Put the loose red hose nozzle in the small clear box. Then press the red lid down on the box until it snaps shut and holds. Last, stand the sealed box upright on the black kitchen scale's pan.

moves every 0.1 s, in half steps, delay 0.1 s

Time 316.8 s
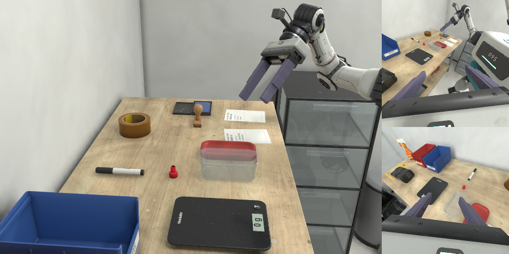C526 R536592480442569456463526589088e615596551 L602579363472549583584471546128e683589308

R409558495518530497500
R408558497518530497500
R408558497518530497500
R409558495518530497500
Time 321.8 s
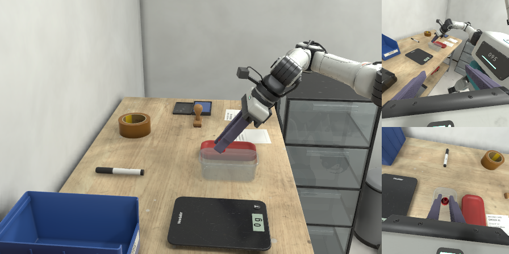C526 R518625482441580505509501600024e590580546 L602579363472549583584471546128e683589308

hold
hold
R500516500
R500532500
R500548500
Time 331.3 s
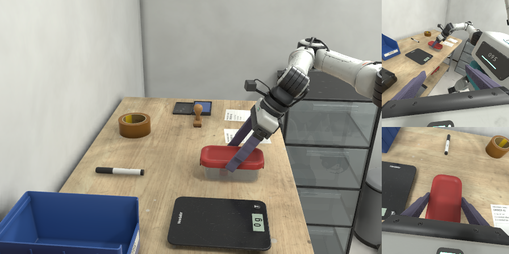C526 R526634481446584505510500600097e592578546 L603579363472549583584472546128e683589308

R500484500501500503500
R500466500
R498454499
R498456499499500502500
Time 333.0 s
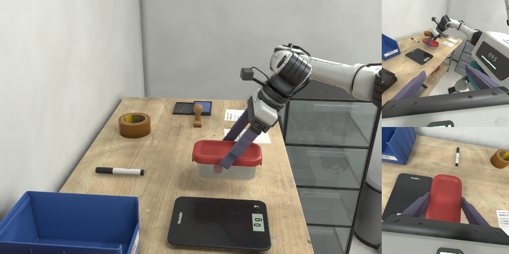C526 R519621461446584506510500599097e568580530 L602579363472549583584471546128e683589308

R471504398498498499500
R471506398498500499500
R473512405
R478524425
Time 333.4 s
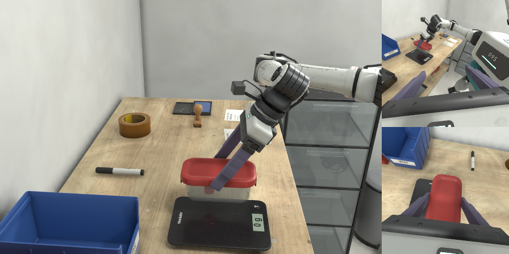C526 R513621439447585505510500600097e553581508 L602579363472549583584471546128e683589308

R487534451498498499500
R492534479
R497528495500500500525
R500514500
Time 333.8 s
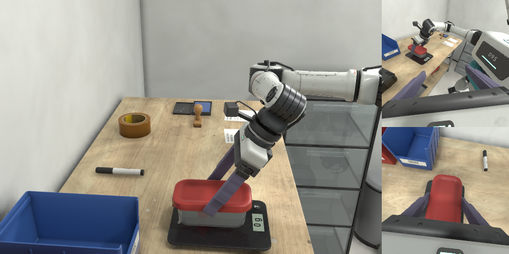C526 R509628427447585505509500600097e549583498 L602579363472549583584471546128e683589308

R502506501
hold
hold
hold
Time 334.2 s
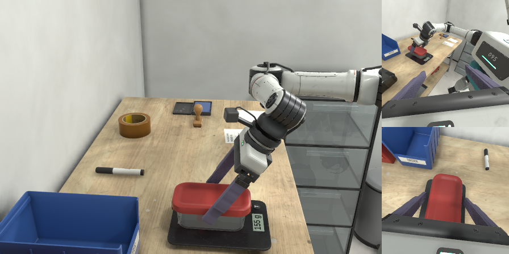C526 R509630427447585505509500600122e549584498 L602579363472549583584471546128e683589308

hold
hold
R509484499500500500506
R520464498
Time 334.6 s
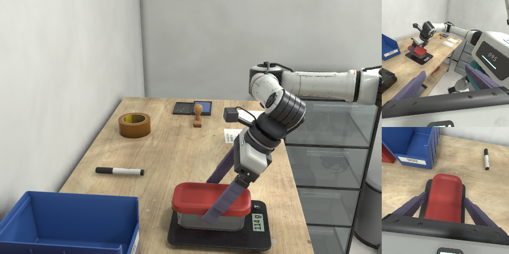C526 R509630427447585505509500600122e549584498 L602579363472549583584471546128e683589308

R533440496
R541426497e497468489
R541426497e498454487
R535438497e501448492
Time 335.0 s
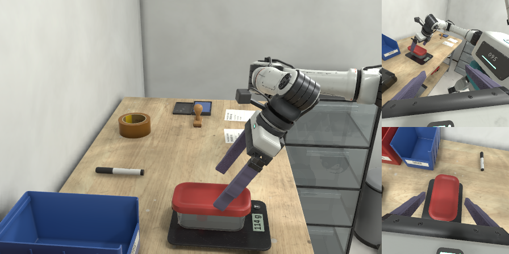C526 R516618426447585505509500600128e549580496 L602579363472549583584471546128e683589308

R524458497e502460494
R515474499e502476501
hold
hold
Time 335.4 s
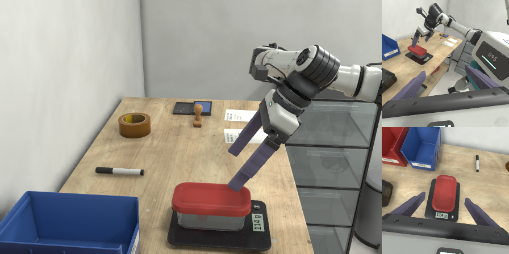C526 R522608426447585505509500600128e549571494 L602579363472549583584471546128e683589308

R500500500
hold
hold
hold
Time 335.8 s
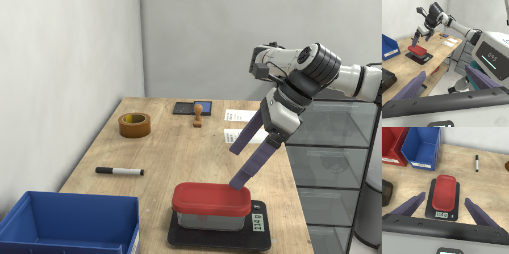C526 R522607426447585505509500600128e549571494 L602579363472549583584471546128e683589308

hold
hold
hold
hold
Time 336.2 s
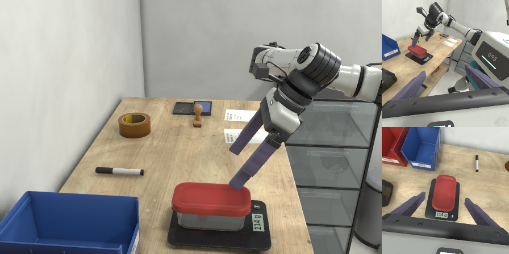C526 R522607426447585505509500600128e549571494 L602579363472549583584471546128e683589308

done
